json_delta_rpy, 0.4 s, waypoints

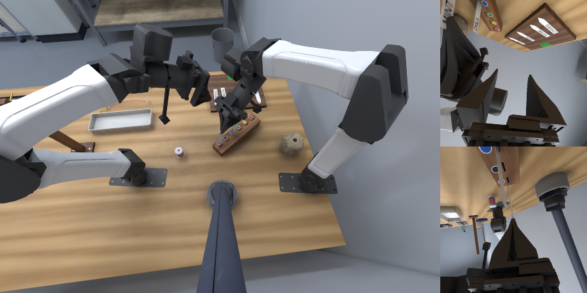R 189 3 128, -57 55 -61, -70 -71 1, 0. L 283 70 195, 47 -70 -54, 83 56 -2, 60. Camera -99 2 623, 42 2 -91, 4 -100 0

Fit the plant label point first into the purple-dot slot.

{"right": {"position": {"x": 0.2, "y": 0.3, "z": -3.6}, "rotation": {"roll": -0.5, "pitch": 0.4, "yaw": 0.1}}}
